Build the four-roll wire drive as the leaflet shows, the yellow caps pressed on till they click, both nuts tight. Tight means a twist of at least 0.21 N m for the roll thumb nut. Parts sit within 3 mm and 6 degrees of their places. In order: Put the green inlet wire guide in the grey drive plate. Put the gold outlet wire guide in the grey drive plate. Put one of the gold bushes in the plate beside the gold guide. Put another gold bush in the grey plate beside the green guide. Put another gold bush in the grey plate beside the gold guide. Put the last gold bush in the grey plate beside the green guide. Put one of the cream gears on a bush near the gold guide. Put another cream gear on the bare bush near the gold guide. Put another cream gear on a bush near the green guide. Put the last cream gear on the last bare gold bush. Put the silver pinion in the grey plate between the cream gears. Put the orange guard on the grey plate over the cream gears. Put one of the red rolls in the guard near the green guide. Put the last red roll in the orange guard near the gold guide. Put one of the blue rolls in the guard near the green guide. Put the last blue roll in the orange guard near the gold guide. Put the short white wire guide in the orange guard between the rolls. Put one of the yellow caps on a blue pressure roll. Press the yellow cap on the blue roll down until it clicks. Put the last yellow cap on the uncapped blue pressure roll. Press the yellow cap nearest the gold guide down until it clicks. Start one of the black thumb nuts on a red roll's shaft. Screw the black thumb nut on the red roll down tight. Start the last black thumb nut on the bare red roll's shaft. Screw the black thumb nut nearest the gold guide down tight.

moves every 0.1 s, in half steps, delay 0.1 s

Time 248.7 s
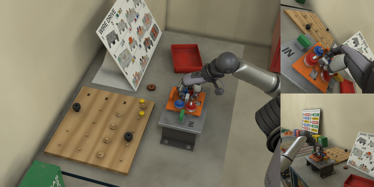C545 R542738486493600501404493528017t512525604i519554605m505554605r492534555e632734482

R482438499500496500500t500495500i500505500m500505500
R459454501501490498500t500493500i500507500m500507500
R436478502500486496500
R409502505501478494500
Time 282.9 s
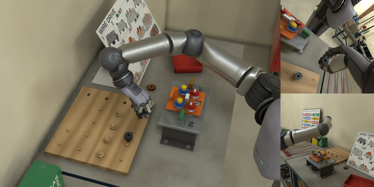C545 R500721453499600500583501444021t512524604i521557605m505557605r492536547e542689498

hold
Rt502515496i498491497r500501499 B499500499
B491501491
R503498499 B477502477
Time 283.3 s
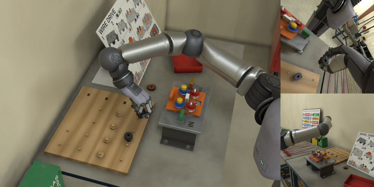C545 R500721453500600500582500443021t512524604i520557605m505557605r492536547e543689498

B461503461
B450504451
B446505447
B449505449
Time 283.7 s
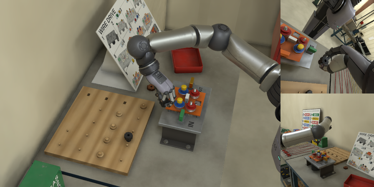C545 R523721468500600500575500434021t513523604i520557605m505557605r492537546e566689506

B458504458
B473503472
B489501488
hold
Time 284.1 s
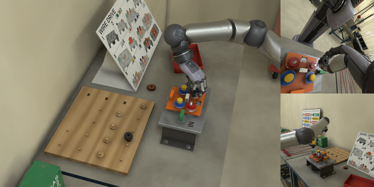C545 R545720477499600500568501426021t513523604i520557605m505557605r492537546e595689511

hold
hold
hold
hold
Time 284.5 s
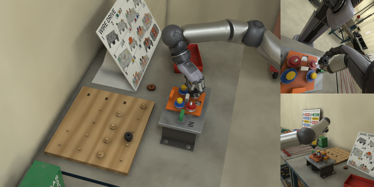C545 R544721477500600500567500426021t513523604i520557605m505557605r492537546e596689511

hold
R499500497
R499510497
R499520497
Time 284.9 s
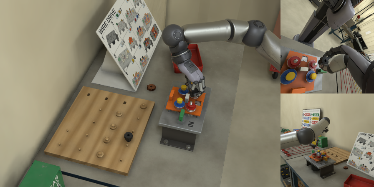C545 R544721477500600500567500426021t513523604i520557605m505557605r492537546e596689511

R499526497
R499522497
R500514496
R500506496500498500500
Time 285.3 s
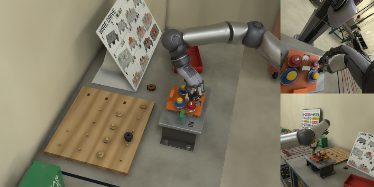C545 R544725477500600500567500426021t513523604i520557605m505557605r492537546e596690512

hold
R501498498
hold
hold
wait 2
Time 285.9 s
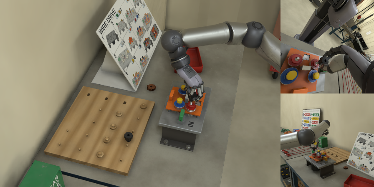C545 R544726477500600500568500427021t513523604i520557605m505557605r492537546e595690511

hold
R501502498497500501500
R500504500496500500500
R502508501494500499500
R502508501496500500500
R501508498
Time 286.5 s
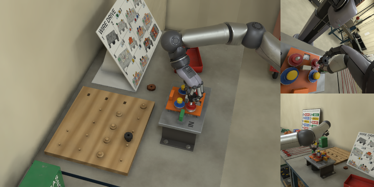C545 R544727477500600497568498427021t513523604i520557605m505557605r492537546e596691512

R501508498
R501506498
R501506498
hold
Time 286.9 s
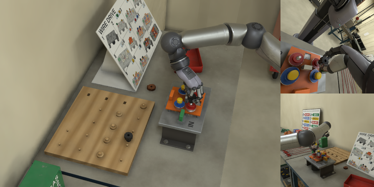C545 R544729477500600497568498427021t513523604i520557605m505557605r492537546e596692512

hold
hold
R502502496
R502504496
R501506498
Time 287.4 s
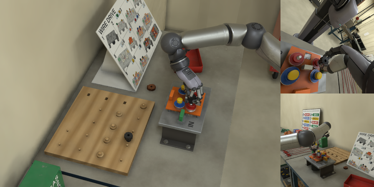C545 R544729477500600497568498427021t513523604i520557605m505557605r492537546e596692512

R501504498500502500500
R502502496503512499500
R502500496507520499500
R502500496507518499500
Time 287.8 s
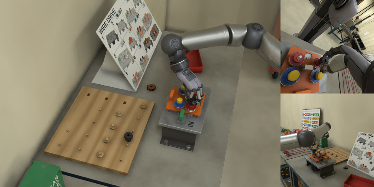C545 R544730477500600497567498425021t513524604i520557605m505557605r492537546e596692512

hold
R500500496500504500500
hold
hold
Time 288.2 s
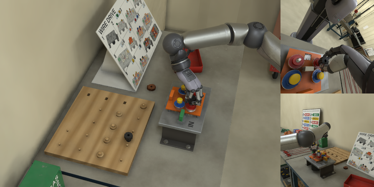C545 R544730477500600500560500420021t512523604i520557605m505557605r492537546e597692513

R502498496500524500500t501517495i498491498
R502500496500550500500
R501500498502584501500
R501500498502608501500e583512545
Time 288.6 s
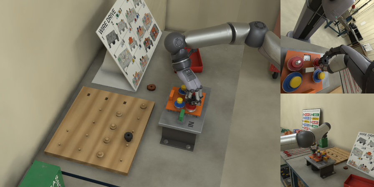C545 R544730477500600500550500413021t512523604i520556605m505556605r492537546e600692515

R499500497500624500500
R499500497500630500500
R499500497498630499500
R499500497499630502500
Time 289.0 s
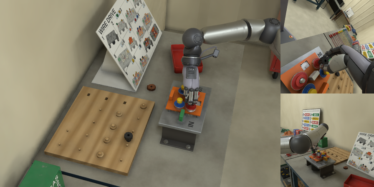C545 R544730477500600501491501400021t512523604i520556605m505557605r492537546e615694522

R499500497499630502500t503518495
R499500497499630502500
R497500496497632501500
R496500498497632501500e486494497
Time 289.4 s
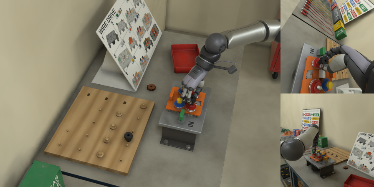C545 R544730477501600501417501445021t512523604i520556605m505557605r492537546e627696525

R496500498500632500500
R496500498500632500500
R498500499502632501500
R498500499502632501500e400454458
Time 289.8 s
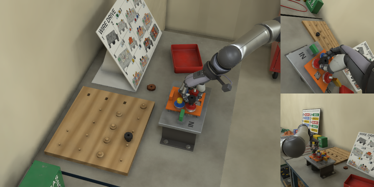C545 R544730477501600499402501522021t512523605i520556605m505557605r492537546e622692524

R498500499503632499500
R498502499501632498500e402440433
R498502499501632498500e416420420
R500500500504632497500e431406408
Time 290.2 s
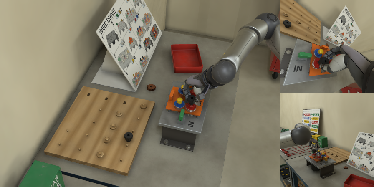C545 R544731477500600498448501585021t511523605i520556605m505557605r492537546e605684516

R500500500504632497500e444408402
R500500500502630496500t503514496i499493498m500495498e456418401
R500500500501612498500t501505499i500498500m500498500e467438414
R500500500501588498500t500499500i500501500m500501500e477458433
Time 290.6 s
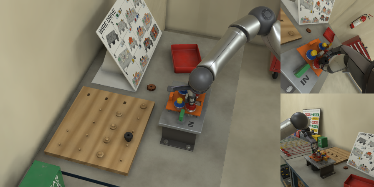C545 R544731477500600500525501597021t511523605i520556605m505557605r492537546e594668500

R501498498500552500500t500498500i500502500m500502500
R501500498500524500500t500497500i500504500m500504500
Rt501497500i500505500m500505500
Rt502494500i500506500m500505500r500499504
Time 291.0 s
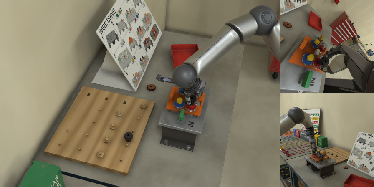C545 R544731477500600500560500580025t510520605i520558605m505558605r492537546e591663491

Rt502496500i500503500m500503500r500497505
Rm500501500r500498506
R502498496500496500500r500499505
R501498498500478500500r500500504e507486495
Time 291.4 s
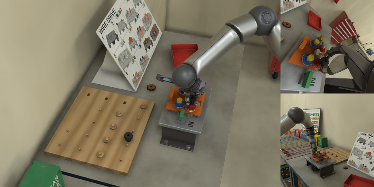C545 R544731477500600500561500579035t512515605i520563605m505563605r492534551e591663491

R501498498500452500500
R501496498500418500500
R502498496500390500500r500500501e546486536
R501498498500374500500
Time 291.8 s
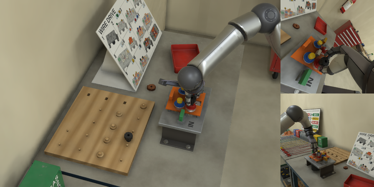C545 R543731477500600500539500592035t512515605i520563605m505563605r492534555e594660492

R501498498500368500500e571506570
R501498498500368500500
R502498496500368500500e589540589
R502498496500368500500
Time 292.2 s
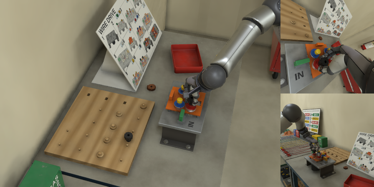C545 R544731477501600499461501592035t512515605i520563605m505563605r492534556e606660503

R502498496501368503500
R502498496501368503500e588604581
R502500496499370502500
R500500500500372500500
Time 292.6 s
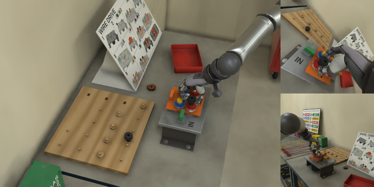C545 R544731477500600499406501535035t512515605i520563605m505563605r492534556e622672518

R498500499502376501500e530574528
R498498499501378503500
R498500499499378502500
R499498502499376502500
